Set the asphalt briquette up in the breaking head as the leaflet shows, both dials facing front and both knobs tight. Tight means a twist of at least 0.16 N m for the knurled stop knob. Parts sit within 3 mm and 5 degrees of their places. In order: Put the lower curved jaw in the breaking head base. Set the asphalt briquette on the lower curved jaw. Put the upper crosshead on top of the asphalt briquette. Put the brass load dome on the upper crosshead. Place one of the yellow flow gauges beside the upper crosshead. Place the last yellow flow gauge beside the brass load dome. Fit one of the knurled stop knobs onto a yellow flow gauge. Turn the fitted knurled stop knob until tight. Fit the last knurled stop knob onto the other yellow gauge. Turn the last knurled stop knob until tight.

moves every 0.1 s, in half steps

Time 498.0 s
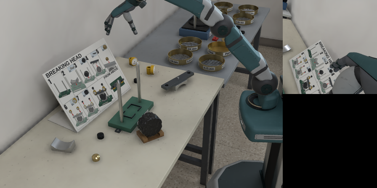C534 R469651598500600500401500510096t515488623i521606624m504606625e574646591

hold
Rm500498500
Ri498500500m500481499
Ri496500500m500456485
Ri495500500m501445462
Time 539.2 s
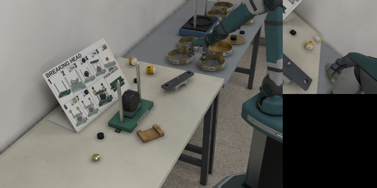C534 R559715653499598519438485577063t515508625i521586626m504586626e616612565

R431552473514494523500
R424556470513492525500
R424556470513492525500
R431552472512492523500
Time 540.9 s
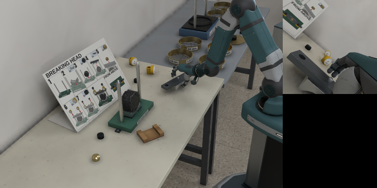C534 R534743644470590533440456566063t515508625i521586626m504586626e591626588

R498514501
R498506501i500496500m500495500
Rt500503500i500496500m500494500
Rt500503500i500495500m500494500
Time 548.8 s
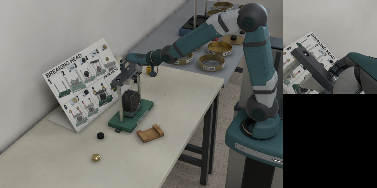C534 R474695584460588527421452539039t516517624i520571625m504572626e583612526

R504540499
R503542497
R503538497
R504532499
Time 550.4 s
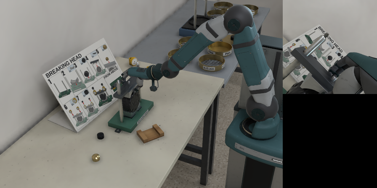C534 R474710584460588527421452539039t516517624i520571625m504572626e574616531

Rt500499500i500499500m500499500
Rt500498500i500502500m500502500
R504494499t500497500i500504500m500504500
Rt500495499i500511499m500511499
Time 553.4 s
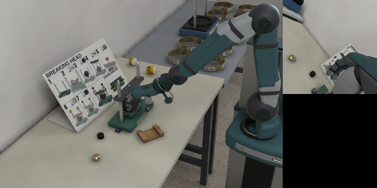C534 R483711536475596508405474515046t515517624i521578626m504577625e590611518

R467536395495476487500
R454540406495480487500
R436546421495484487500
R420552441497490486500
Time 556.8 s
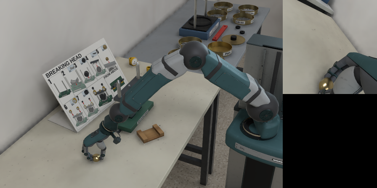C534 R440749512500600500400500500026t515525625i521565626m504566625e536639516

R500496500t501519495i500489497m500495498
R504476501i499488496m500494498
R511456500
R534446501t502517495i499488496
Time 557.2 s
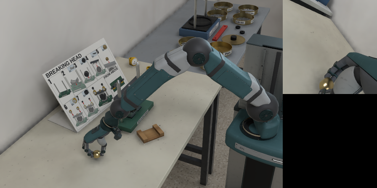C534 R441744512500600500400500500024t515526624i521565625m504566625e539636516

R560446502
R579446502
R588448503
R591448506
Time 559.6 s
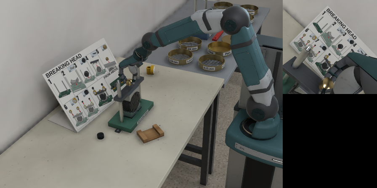C534 R474704584501600500413501549024t516526624i521565625m504565625e572617532

hold
hold
R498502501503498501500
R498506501504496501500
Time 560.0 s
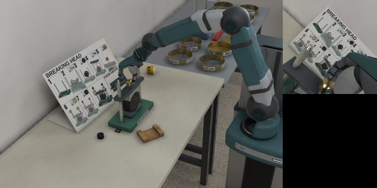C534 R474704584500600501412499548024t516526624i521565625m504565625e571617533

R497512499
R499516498
R500518500
R500516500
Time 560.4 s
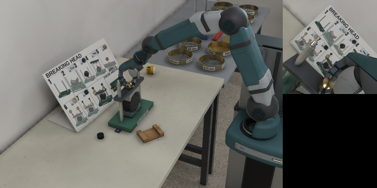C534 R473708584500600502412499548024t516526624i521565625m504565625e570617533

R500508500
hold
R500502500500500500500
hold
R500504500t502514497i499491498m500496499
Rt501505499i500497499m500499499
Rt500499500i500501500m500501500
Rt500497500i500503500m500503500
Rt500495500i500505500m500505500
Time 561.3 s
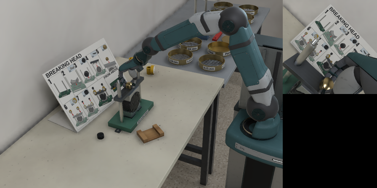C534 R473708584500600502412499548027t516524625i521566625m504566625e570618533

Rt500492500i500510500m500511501
Ri500508500m500512501
R500500500t499498500m500507500
Ri500501500m500501500
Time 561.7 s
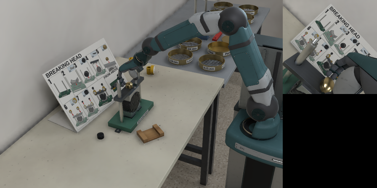C534 R473709584500600502412499548045t516517625i521576626m504578626e570618533

Rm500498500
hold
hold
R500496500
R500476500
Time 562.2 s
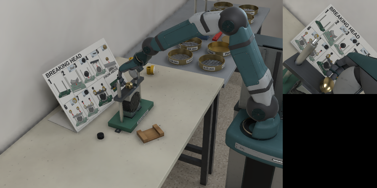C534 R473708584500600502412499548043t515518625i521576626m504576625e570618533

R500452500t500494500i500506500m500506500
R500434500506492498500t500493500i500507500m500507500
R496434506511486494500
R480464533514482493500
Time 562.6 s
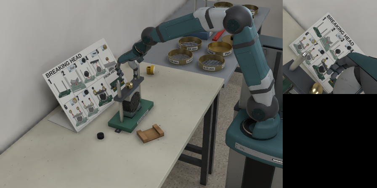C534 R473696584501600506410499543055t515512625i521582626m504582626e573616531

R466502561518480491500
R459528576518482491500
R456536579519484493500
R459538580519484493500
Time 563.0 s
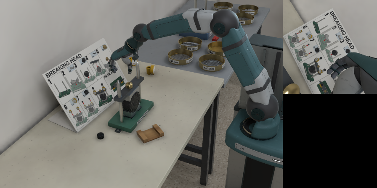C534 R465699600506598519404500529056t515511625i521582626m504583626e563623540

R460536578518484496500
R468530565516488497500
R478522546512492498500
R489512523506496500500
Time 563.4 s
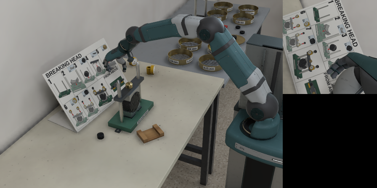C534 R458706614507595530402501520056t515511625i521582626m504583626e554632548

hold
R501498502
hold
hold
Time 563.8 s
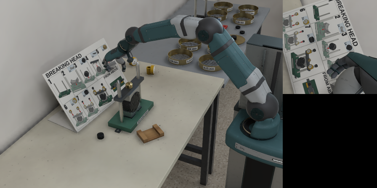C534 R457706615507595531402501520056t515511625i521582626m504583626e553632548

B494500500
B483500500
B471500499
B461500497
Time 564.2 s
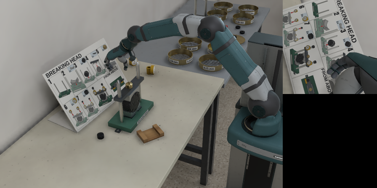C534 R460706619507595531402501519056t515511625i521582626m504583626e557632554

B452500497
B445500498
B440500499
B437500499
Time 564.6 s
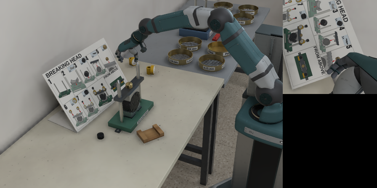C534 R473706641507595531402501520056t515511625i521582626m504583626e569632574

B436500500
B437500500
B441500500
B446500500
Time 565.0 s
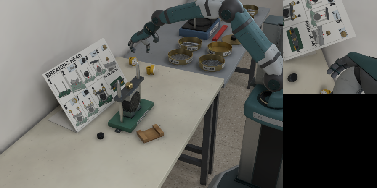C534 R488706664507595531402501520056t515511625i521582626m504583626e584632598

B455500500
B464500500
B475500500
B487500500
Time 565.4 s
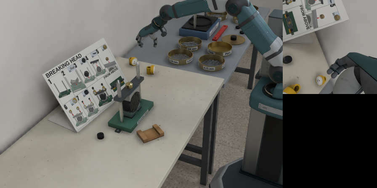C534 R497706679507595531402501520056t515511625i521582626m504583626e592632612

hold
hold
hold
hold
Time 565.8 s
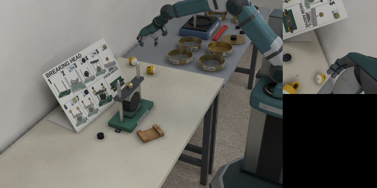C534 R497706679507595531402501520056t515511625i521582626m504583626e593632612

R500526500 B500500500
R500554500
R501580502
R503594501
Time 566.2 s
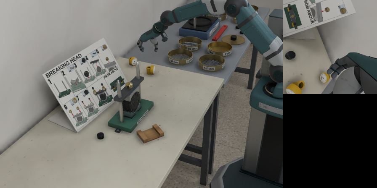C534 R497717680507595531402501520056t515511625i521582626m504583626e591635614

R502590499
R502574499
R502548499
R500522500
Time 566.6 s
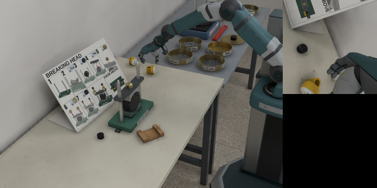C534 R498733680507595531402501520056t515511625i521582626m504583626e587640617

R500506500
hold
hold
hold
R500524500503498501500
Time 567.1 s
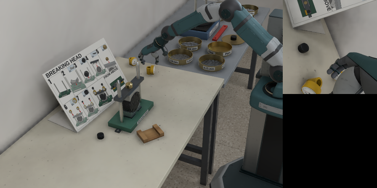C534 R498733680507595531402501520056t515511625i521582626m504583626e587640617

R500548500t500507500i500495500m500495500
R497550499
R497538499i500495500m500495500
R502520499t500505500i500495500m500495500
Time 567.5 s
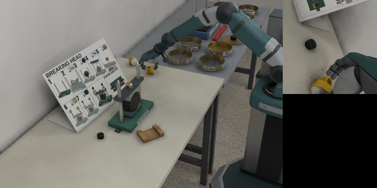C534 R497743680506594532402500519046t515517625i521578626m504578626e584644619

Rt500504500i500495500m500495500
R500500500t500504500i500494500m500495500
Rt500499500i500494500m500494500
Rt500501500i500499500m500499500
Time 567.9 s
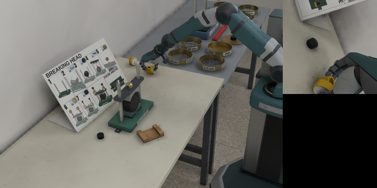C534 R497744680506594532402500519039t515518625i521572626m504572626e584644619

Rt501508499i500497499m500499499
Rt501515497i500494498m500498498
Rt502519496i500490498m500496498
R500496500t501516496m500495499
R499476496t501516497i499489498m500494499
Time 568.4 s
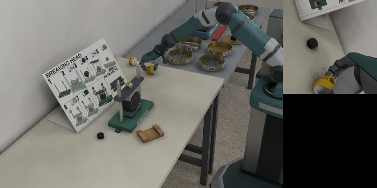C534 R497744680506594532402500519036t515522624i522573625m504573625e584644619

R495456491500498500500
R483446470500494500500
R471446449500490500500
R461448433500486500500
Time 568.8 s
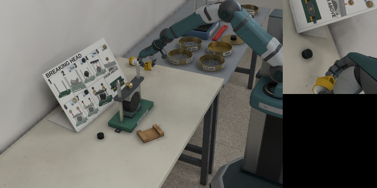C534 R494733673505594533401500515036t515521625i521572625m504572625e585640614

R456448424500486500500
R457450420500486500500
R454450419500484500500
R454450419500484500500
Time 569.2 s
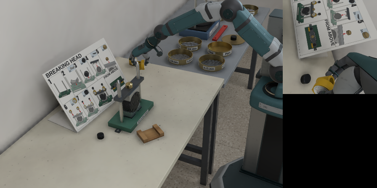C534 R484722657501594533400500503036t515521625i521572625m504572625e585636607

R454450419500486500500
R456452418500486500500
R455452416500486500500
R459450415500486500500
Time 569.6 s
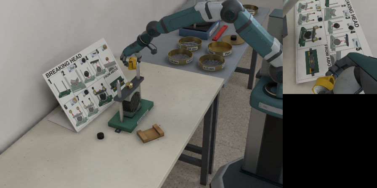C534 R474712639497594533400500492036t515521625i521572625m504572625e584635600

R465450415500486500500
R473450412500486500500
R479448410500486500500
R487448409500486500500
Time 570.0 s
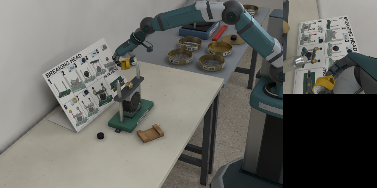C534 R467701621494594533402500481036t515521625i521572625m504572625e583633593

R494450406500486500500
R498450405500486500500
R501450406500486500500
R501452408500486500500
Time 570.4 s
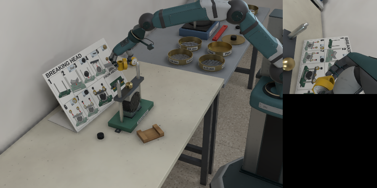C534 R467690601490594532405500470036t515521625i521572625m504572625e586630586

R501452406500486500500
R501452406500486500500
R500450404500484500500
R502452404500484500500
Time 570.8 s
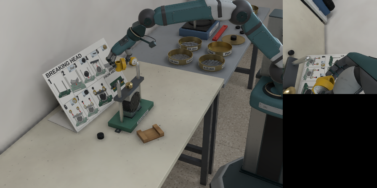C534 R466679581486594530409500459036t515521625i521572625m504572625e587628580

R501462408500486500500t500516496
R502498434500490500500
R500530460499494498500
R500530481
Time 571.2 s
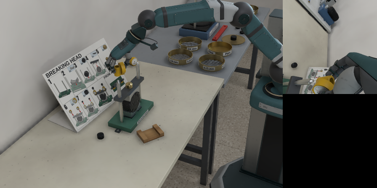C534 R467678566484594529412500452036t515521624i521572625m504572625e587629575

R499512492
R501502497
hold
hold
hold
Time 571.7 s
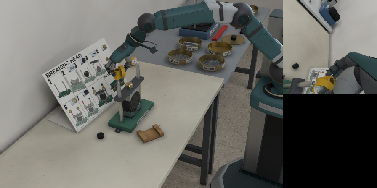C534 R466680565485594529412500452036t515521624i521572625m504572625e586629575

R502502499498502501500
R502506499
R502510499498502501500
R500514500
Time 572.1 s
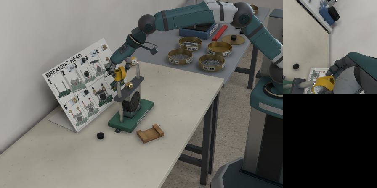C534 R467681565485595528412500453036t515521624i521572625m504572625e587629575

R500520500
R500524500
R500524500
R502528499
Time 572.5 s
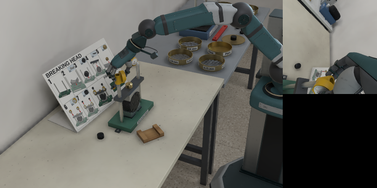C534 R467686565485595528412499453036t515521624i521572625m504572625e586629575

R500532500
R500536500499502498500
R500528500492510496500
R498518501485520493500
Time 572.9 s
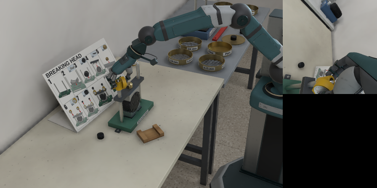C534 R467694565487596526410499456036t515521624i521572625m504572625e585630575

R499512503480526492500
R498514501478528493500
R498512501479528495500
R498512501481528494500
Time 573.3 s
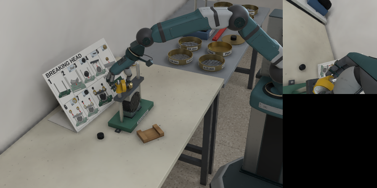C534 R466697565496599512403499476036t514521624i521572625m503572625e583632576

R498512501480528497500
R500512500480528498500
R501510502480526498500
R499510503480526498500
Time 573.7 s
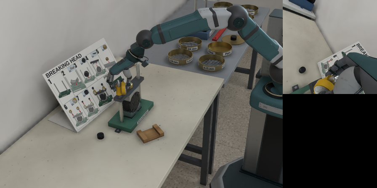C534 R466699565499600498400499497035t514521624i521571625m503572625e583632576

R498510501479528501500
R501508502479528501500
R501506502480526503500
R501508502478526504500
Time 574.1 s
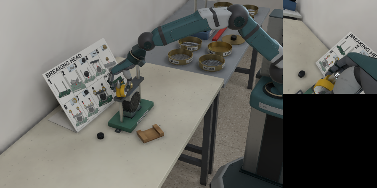C534 R466701564497599484401499515035t514521624i521571625m503572625e584631577

R501508502479528505500
R501506502479526505500
R503504501477526508500
R503504503480524509500
